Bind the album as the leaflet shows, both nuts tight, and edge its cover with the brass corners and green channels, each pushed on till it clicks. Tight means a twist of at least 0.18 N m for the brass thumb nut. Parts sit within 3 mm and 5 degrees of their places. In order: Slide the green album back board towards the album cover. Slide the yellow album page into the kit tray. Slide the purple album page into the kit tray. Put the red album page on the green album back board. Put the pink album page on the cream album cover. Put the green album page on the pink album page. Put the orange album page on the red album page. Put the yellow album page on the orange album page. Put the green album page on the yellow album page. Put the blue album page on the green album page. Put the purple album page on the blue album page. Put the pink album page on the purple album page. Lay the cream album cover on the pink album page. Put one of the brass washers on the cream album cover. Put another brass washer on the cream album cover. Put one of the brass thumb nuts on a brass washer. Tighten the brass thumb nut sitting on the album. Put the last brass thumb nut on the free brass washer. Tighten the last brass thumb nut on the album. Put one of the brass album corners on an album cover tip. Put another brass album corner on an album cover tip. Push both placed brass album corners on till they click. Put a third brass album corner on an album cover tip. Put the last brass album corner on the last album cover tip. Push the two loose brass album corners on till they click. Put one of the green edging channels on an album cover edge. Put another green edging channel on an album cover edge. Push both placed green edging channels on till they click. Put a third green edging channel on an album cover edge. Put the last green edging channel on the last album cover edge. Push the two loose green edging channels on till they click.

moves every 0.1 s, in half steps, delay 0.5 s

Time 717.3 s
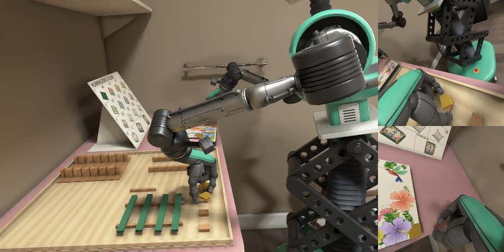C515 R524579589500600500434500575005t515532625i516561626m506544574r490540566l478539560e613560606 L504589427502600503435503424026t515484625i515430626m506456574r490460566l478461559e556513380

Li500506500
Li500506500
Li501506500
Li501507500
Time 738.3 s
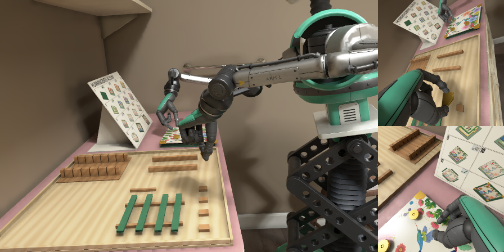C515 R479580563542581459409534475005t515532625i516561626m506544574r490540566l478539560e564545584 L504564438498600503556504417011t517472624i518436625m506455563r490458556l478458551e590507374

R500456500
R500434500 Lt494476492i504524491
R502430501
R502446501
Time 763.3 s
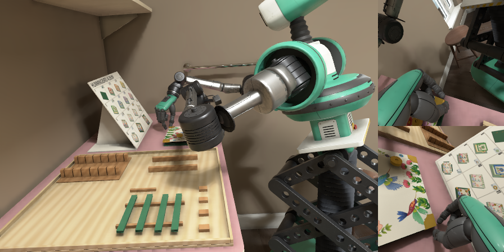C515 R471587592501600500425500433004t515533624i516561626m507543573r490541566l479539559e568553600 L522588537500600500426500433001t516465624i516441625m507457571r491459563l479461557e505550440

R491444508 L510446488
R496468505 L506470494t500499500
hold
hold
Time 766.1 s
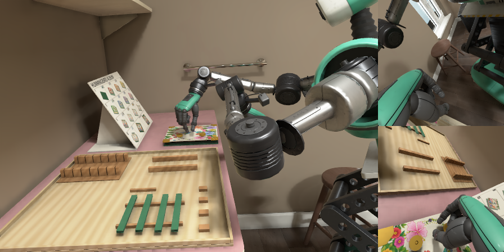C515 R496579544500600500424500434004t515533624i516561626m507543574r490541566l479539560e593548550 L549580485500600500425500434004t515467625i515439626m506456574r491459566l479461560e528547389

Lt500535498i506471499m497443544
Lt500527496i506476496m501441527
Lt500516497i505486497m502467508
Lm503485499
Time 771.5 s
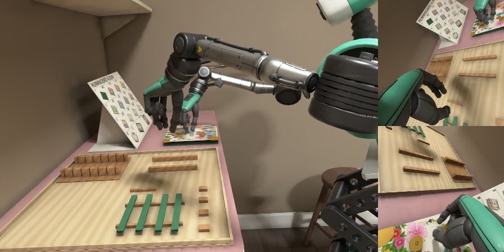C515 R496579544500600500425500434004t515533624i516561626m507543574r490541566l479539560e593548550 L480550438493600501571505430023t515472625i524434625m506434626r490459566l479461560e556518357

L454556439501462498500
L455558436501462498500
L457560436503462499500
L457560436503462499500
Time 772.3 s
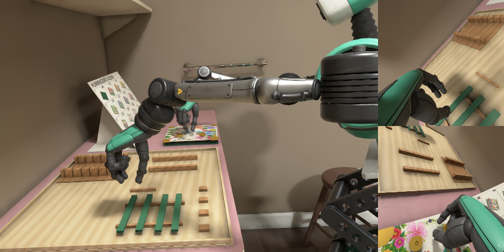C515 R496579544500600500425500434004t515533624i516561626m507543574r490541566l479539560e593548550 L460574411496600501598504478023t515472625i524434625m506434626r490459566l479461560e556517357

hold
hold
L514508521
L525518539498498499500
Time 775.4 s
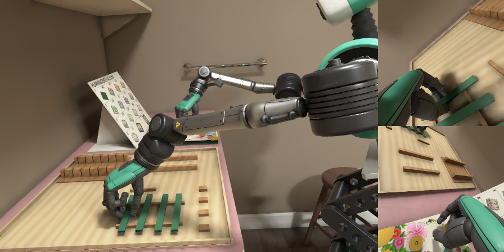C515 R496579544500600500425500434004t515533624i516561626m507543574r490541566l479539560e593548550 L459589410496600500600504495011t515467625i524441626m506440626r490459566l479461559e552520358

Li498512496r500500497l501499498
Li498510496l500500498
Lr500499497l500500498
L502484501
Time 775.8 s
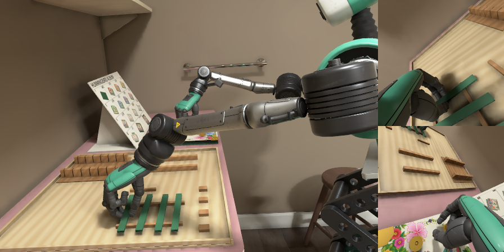C515 R496579544500600500425500434004t515533624i516561626m507543574r490541566l479539560e593548550 L459589410496600500600504495008t516464624i523440625m506441625r490460563l479461557e552521358

L502460501r500499497l500499498
L500430500
L502406501
L502416501r500499499l500499499
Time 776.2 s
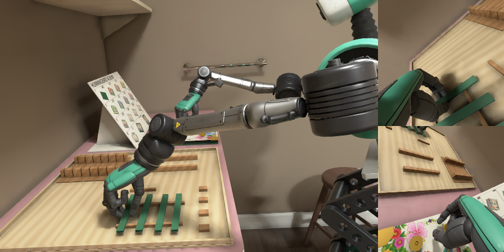C515 R496579544500600500425500434004t515533624i516561626m507543574r490541566l479539560e593548550 L459589410496600500600504495008t515464624i524441625m507441625r490460560l479460554e552521358

L502458501
L500490500e501510498
Le501510498
L500500500
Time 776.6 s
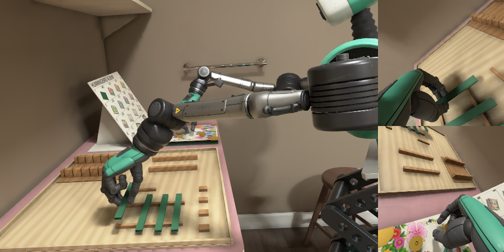C515 R496579544500600500425500434004t515533624i516561626m507543574r490541566l479539560e593548550 L459579411496600500600504496008t515464624i524441625m507441625r490459557l478459552e553519358

hold
hold
hold
B503499500
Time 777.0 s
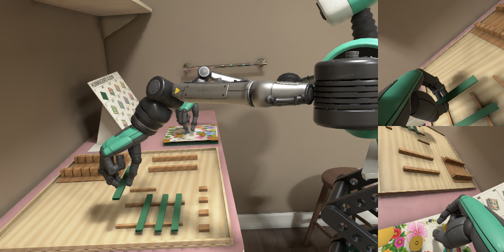C515 R496579544500600500425500434004t515533624i516561626m507543574r490541566l479539560e593548550 L459570411496600500600504495008t515464624i524441625m507441625r490458556l478458551e554519357

B509496500
B515493500
B521491500
B526489501
B530487501
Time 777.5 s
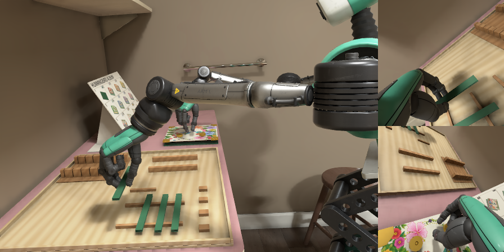C515 R496579544500600500425500434004t515533624i516561626m507543574r490541566l479539560e592548550 L459570411496600500600504495008t515464624i524441625m507441625r490458556l478458551e554519358

B533486501
B536485500
B537485500
B536485501
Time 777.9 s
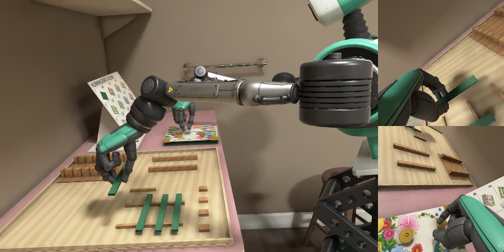C515 R490579552500600500425500434004t515533624i516561626m507543574r490541566l479539560e587548558 L454570418496600500600504496008t515464624i524441625m507441625r490458556l478458551e549519365

B534485501
B531486501
B528488500
B523491500
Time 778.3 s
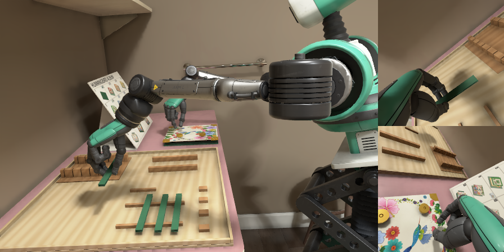C515 R481579565500600500425500434004t515533624i516561626m507543574r490541566l479539560e578548571 L445570432496600500600504496008t515464624i524441625m507441625r490458556l478458551e540519378

B518493500
B512495500
L503498497500500500500
hold
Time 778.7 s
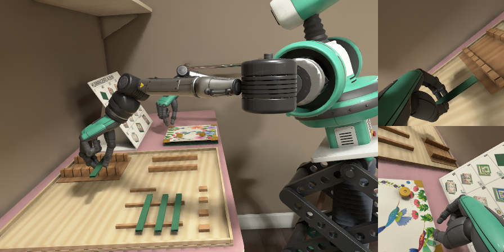C515 R473579577500600500425500434004t515533624i516561626m507543574r490541566l479539560e570548583 L437570444496600500600504496008t515464624i524441625m507441625r490458556l478458551e532519391

hold
L501498498
Lt503477491i498510497m498512494r500499500
hold
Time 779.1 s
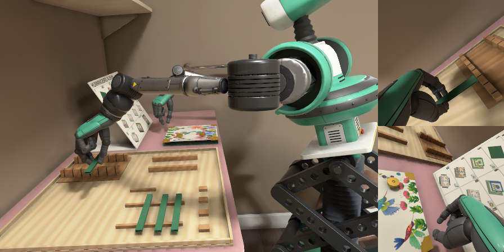C515 R469579582500600500425500434004t515533624i516561626m507543574r490541566l479539560e566548588 L433571449496600500600504496008t515464624i524441625m507441625r490458556l478458551e529519395

hold
hold
R515496505502498501500 L518500541500514500500
R529492509501494503500 L536500585500530500500
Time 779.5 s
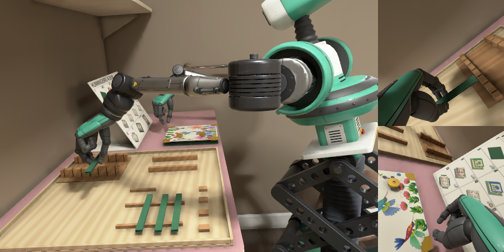C515 R469579582500600500425500434004t515533624i516561626m507543574r490541566l479539560e566548588 L433571448496600500600504496008t516464624i524441625m507441625r490458556l478458551e529519395

R536492513501492503500 L545498604500536500500
R536492513501494503500 L545498602500538500500
R534492511503494503500 L543498602500538500500
R534492511503492503500 L542498601500536500500
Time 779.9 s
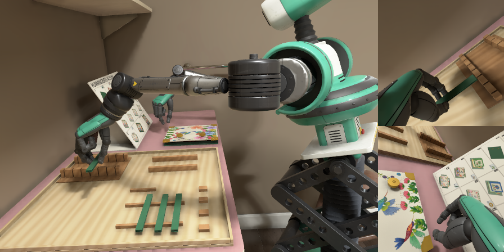C515 R470579582500600500425500434004t515533624i516561626m507543574r490541566l479539560e567549589 L435571451496600500600504492008t516464624i524440625m506441625r490457556l478458551e529519395

R534492513501492503500 L542496599500536500500
R536494513502494501500 L543496602500536500500
R534494511502494501500 L543496602501536498500
R534496511501492503500 L542494601503536499500
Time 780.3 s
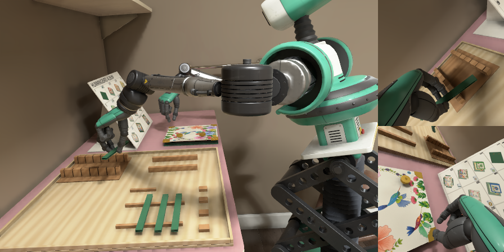C515 R478577585497600502428499430004t515533624i516561626m507543574r490541566l479539560e573554594 L444570473496600501594504465008t516464624i524440625m506441625r490457556l478458551e524522398

R534496513501492503500 L542496599502536501500e458532548
R536496513503494503500 L542496599500536500500e455530555
R536496511503494503500 L542496601500536500500
R536500513502492501500 L542498601500536500500t501478491i498511496
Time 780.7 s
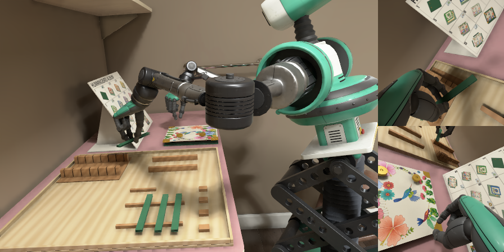C515 R485575588495600504432499427004t515533624i516561626m507543574r490541566l479539560e579558598 L454569495497600501581503442008t516464624i524440625m506441625r490457556l478458551e516530405

R534498513502492501500 L542498601502536501500
R534500511501494503500 L542502601502536501500
R536500511501494503500 L542504601500536500500
R536500513503492503500 L542502601500536500500e474516584
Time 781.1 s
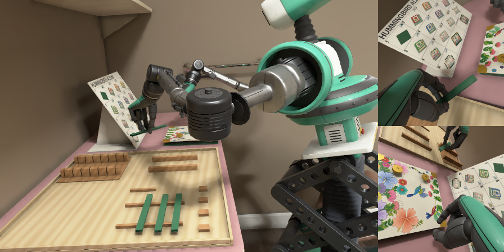C515 R493575590492599506436499423004t515533624i516561626m507543574r490541566l479539560e585561601 L463569517498600502563503422008t516464624i524440625m506441625r490457556l478458551e506537417

R534500513503492503500 L542506599502536501500e479510586
R536502513501494503500 L542508599502536501500
R536502511502494501500 L542510601502536501500
R536502511502494501500 L542512601502534501500
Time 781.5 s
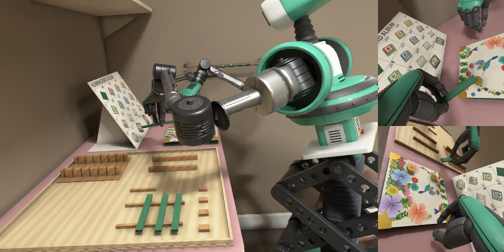C515 R500575593489599507440499420004t515533624i516561626m507543574r490541566l479539560e591563604 L472569539498600503540503408008t515464624i524440625m506441625r490457556l478458551e499544434

R534502513503492503500 L540514601502534501500
R534502513503492503500 L540518599502534501500
R534502513501494503500 L540520599502536501500
R534502513501494503500 L540520601502536501500
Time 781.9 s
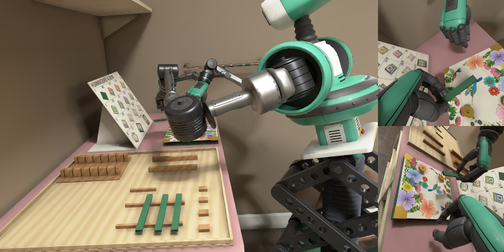C515 R507575596487599508444499417004t515533624i516561626m507543574r490541566l479539560e598565606 L482571560499600503513503401008t515464624i524440625m506441625r490457556l478458551e495546454

R536502511501492503500 L540522601502534501500e532488604
R536502513501492503500 L537528596502532501500e540484601
R534504511502494501500 L525542569502522501500
R532502510504494501500 L513552538502512501500
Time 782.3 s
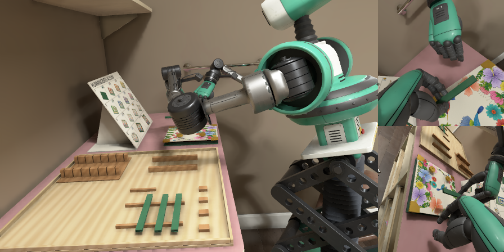C515 R514576599484598509448500415004t515533624i516561626m507543574r490541566l479539560e605567608 L491575582500600503487503401008t515464624i524440625m506441625r490457556l478458551e498547475

R521500507 L503538511
L499514502
hold
hold
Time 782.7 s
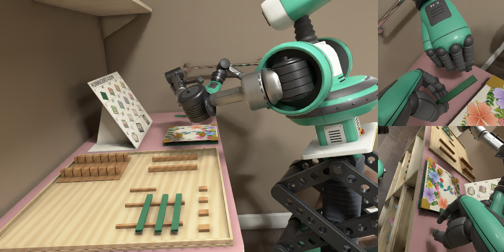C515 R521576601481598510452500412004t515533624i516561626m507543574r490541566l479539560e610568609 L499580600501600503466503406008t515464624i524440625m506441625r490457556l478458551e504545493

L500502494500504500500
L499506489500508500500
L498508487500508500500
L497508489500508500500
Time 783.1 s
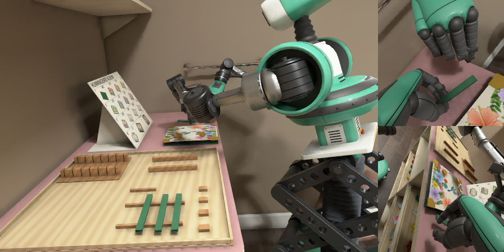C515 R524576602481598511454501411004t515533624i516561626m507543574r490541566l479539560e614568610 L500587602501600504463504407008t515464624i524440625m506441625r490457556l478458551e508547498

L498504493
hold
hold
L501500496
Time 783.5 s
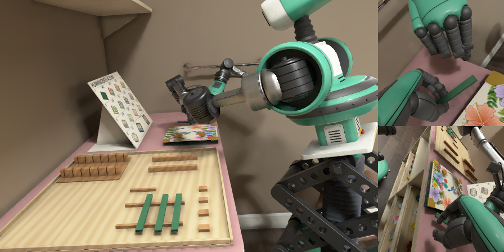C515 R524577602481598511454501411004t515533624i516561626m507543574r490541566l479539560e614568610 L500588601502600504459504409008t515464624i524440625m506441625r490457556l478458551e507548497

hold
L499500496
L501500496
L501500496t501478492i497512496m500511495
L501498496
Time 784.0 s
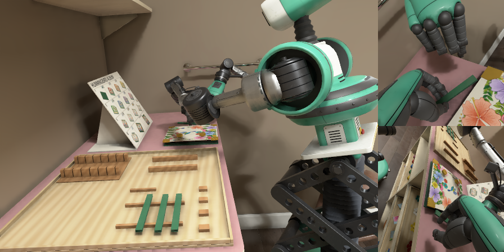C515 R524577602481598511454501411004t515533624i516561626m507543574r490541566l479539560e614568610 L499588600502600504457504410008t515464624i524440625m506441625r490457556l478458551e507548497

L499498496
L499500496
hold
hold
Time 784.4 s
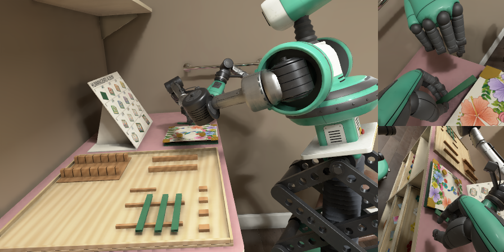C515 R524577602481598511454501411004t515533624i516561626m507543574r490541566l479539560e614568610 L499589599502600504457504410008t515464624i524440625m506441625r490457556l478458551e507549496

hold
L501498498
hold
R501500498 L501496498
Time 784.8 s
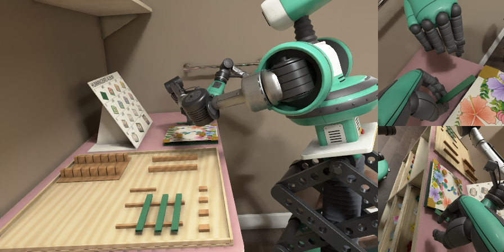C515 R524577602481598511454501411004t515533624i516561626m507543574r490541566l479539560e614568610 L499589598502600504457504410008t515464624i523440626m506441625r490457556l478458551e506549495

hold
hold
hold
L501500503
L501500504
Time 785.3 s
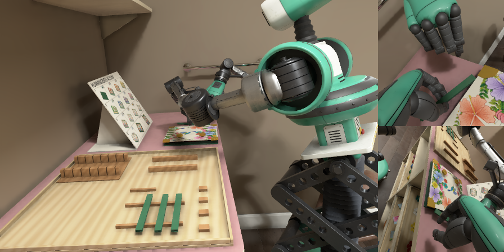C515 R524577602481598511454501411004t515533624i516561626m507543574r490541566l479539560e614568610 L499589598502600504457504410008t515464624i523440626m506441625r490457556l478458551e506549495

L501498504
L501498504
hold
hold
hold
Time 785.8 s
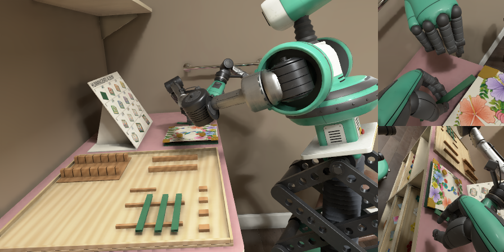C515 R524577602481598511454501411004t515533624i516561626m507543574r490541566l479539560e614568610 L499588598502600504457504410008t515464624i523440626m506441625r490457556l478458551e507549495

L500498500
L500496500
hold
L502498501t500478491i499511496
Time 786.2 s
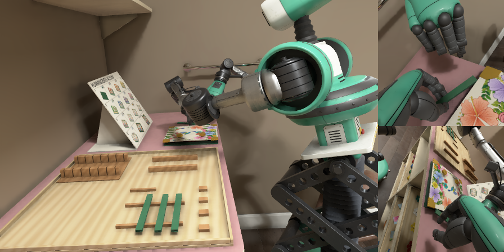C515 R524577602481598511454501411004t515533624i516561626m507543574r490541566l479539560e614568610 L499588599502600504457504410008t515465624i523441626m507441625r490457556l478458551e507548496

hold
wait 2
L499498497
L499498496
L499500496t503478491
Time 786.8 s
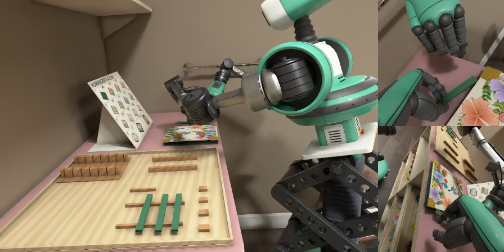C515 R524577602481598511454501411004t515533624i516561626m507543574r490541566l479539560e614568610 L499588599502600504457504410008t515465624i523441626m507441625r490457556l478458551e507548496

L501500496
L501500496
hold
hold
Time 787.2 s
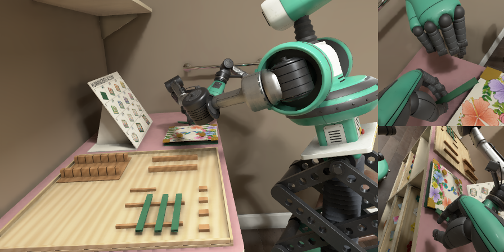C515 R524577602481598511454501411004t515533624i516561626m507543574r490541566l479539560e614568610 L499588599502600504457504410008t514465624i524441625m507441625r490457556l478458551e507548496

hold
L501498496
L502498494500498500500
L502500494500496500500
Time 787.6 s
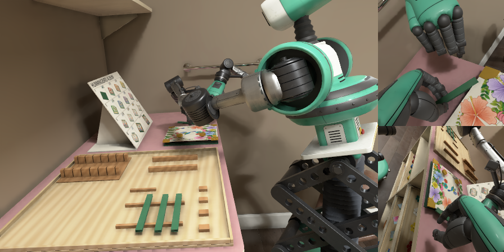C515 R524577602481598511454501411004t515533624i516561626m507543574r490541566l479539560e614568610 L499588598502600504457504410008t514464624i524441625m507441625r490457556l478458551e506549495

L502498494500496500500
L504498493500496500500
L504498493500496500500
L502498494
L502498494500498500500
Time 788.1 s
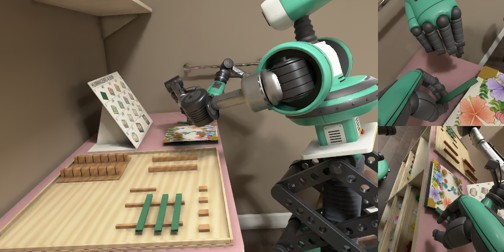C515 R524577602481598511454501411004t515533624i516561626m507543574r490541566l479539560e614568610 L499588598502600504458504409008t514464624i524441625m507441625r490457556l478458551e506549494

L501498496500498500500
hold
hold
hold
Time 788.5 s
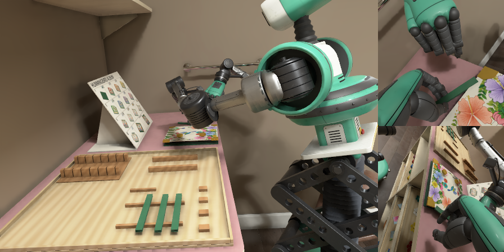C515 R524577602481598511454501411004t515533624i516561626m507543574r490541566l479539560e614568610 L500588597501600504460504408008t514464624i524441625m507441625r490457556l478458551e505550492

L501500498
hold
Lt503478491
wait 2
Lt503482494i499509497m499509497
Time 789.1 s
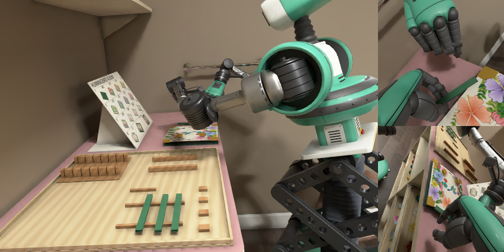C515 R524577602481598511454501411004t515533624i516561626m507543574r490541566l479539560e614568610 L500588596501600504461504408008t514464624i524441625m507441625r490457556l478458551e505550491

Lt502486495i499507497m499507497
Lt502488496i499506498m499506497
Lt501490497i499505499m500506498
Lt501491497i499504499m500505498
Lt501491498
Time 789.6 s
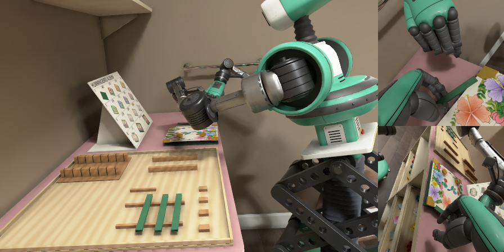C515 R524577602481598511454501411004t515533624i516561626m507543574r490541566l479539560e614568610 L500588596501600504461504408008t515465624i524441625m506441625r490457556l478458551e505550491

Lt501492498m500504498
L502500501t501492498i499504498l501500501
L504500501500502500500t501492498i499503499r500500501l501501501
L504500501500504500500t501493498
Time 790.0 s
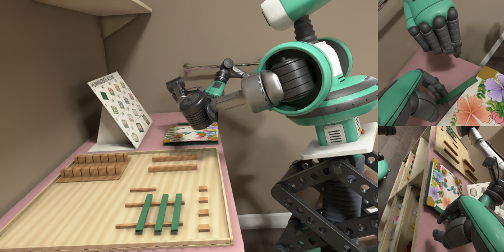C515 R524577602481598511454501411004t515533624i516561626m507543574r490541566l479539560e614568610 L500588596501600504461504408010t515465624i524440626m506441626r490457556l478458551e505550491

L504498501500504500500i500503499r500501501l500501501
L504498499t500493498
L504498499500502500500m500503499r500501501
hold
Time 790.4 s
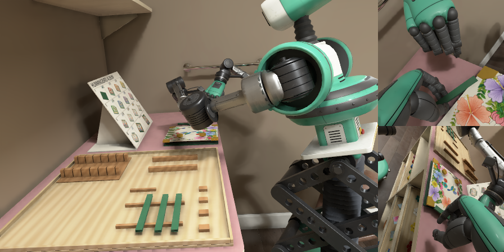C515 R524577602481598511454501411004t515533624i516561626m507543574r490541566l479539560e614568610 L500588596501600504461504408010t515466625i523441625m507441625r490457556l478458552e505550491

L502498501500502500500
Lm499503499l501500501
hold
Lt500495499i499502500
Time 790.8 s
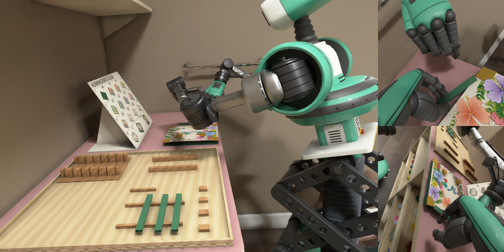C515 R524577602481598511454501411004t515533624i516561626m507543574r490541566l479539560e614568610 L501588596501600504459504409010t516466625i524440625m507441625r490458558l478459552e505550492

L500500500t500498500i500501500m500501500l500500499
Lt500501500i500499500m501500500
L502500501t500501500m501499500
Lt500502500i500498500m501498500
Lt500502500i500497500m500497500
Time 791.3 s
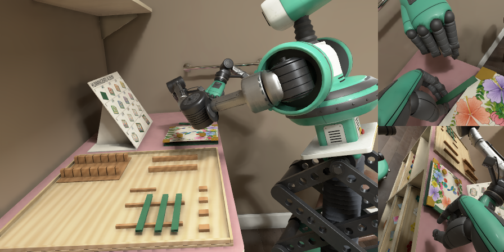C515 R524577602481598511454501411004t515533624i516561626m507543574r490541566l479539560e614568610 L501588596501600504458504409010t515466625i524440625m506441626r490458558l479459553e505550492

L500498500t500504500i500496500m500496500
Lr500500502l500501503
Li500499500l500501504
Lm499499500r500503504l500501503
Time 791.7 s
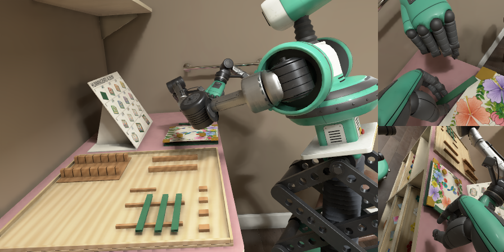C515 R524577602481598511454501411004t515533624i516561626m507543574r490541566l479539560e614568610 L501588596501600504458504409013t515468625i524439626m507440626r490458558l478459552e505550492

Lr500502503l500500502
Lr500501503l500500502
hold
L500500500
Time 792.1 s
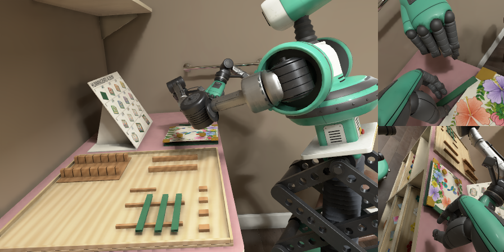C515 R524577602481598511454501411004t515533624i516561626m507543574r490541566l479539560e614568610 L501588596501600504458504409021t515471625i524435626m507436626r490458559l478460554e505550492

L499500502499500502500r500499501l501500501
L497498503492498504500
L496498505483496507500t500500499r500500501
L496498507474494511500r500500501l500500501
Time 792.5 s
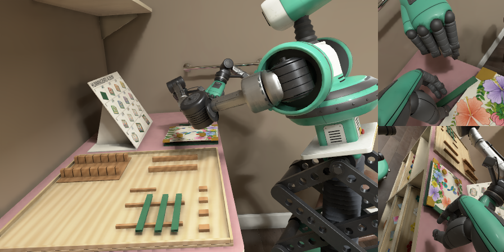C515 R524577602481598511454501411004t515533624i516561626m507543574r490541566l479539560e614568610 L501588596501600504458504409021t515471625i524436626m506435626r490460563l478460557e505550492

L496498507469494511500
L498496506467496513500r499500501e531444560
L502496507466498514500
L503494505468498515500r500500501e553442571
L504498501471496512500
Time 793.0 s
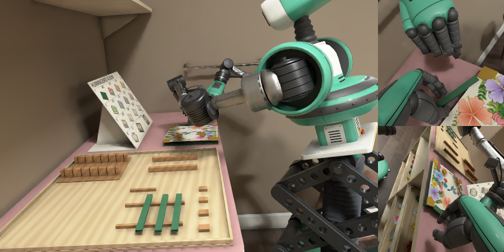C515 R524577602481598511454501411004t515533624i516561626m507543574r490541566l479539560e614568610 L500588597498600495460495409021t515472625i524436626m506435626r491460565l479460558e507546498

L500494492483490507500
L503496482493482502500
L501498475497478501500
L505500477500478500500e461502463
